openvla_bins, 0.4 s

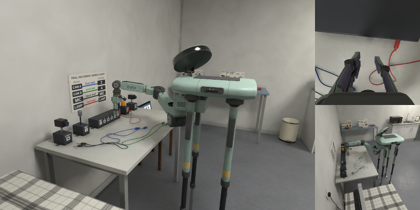R -349 65 1711, -3 96 26, 30 -24 92, 39. Base. Camera 598, 2 -97 -25

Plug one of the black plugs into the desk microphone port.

105 155 47 127 105 123 94 128 128 128
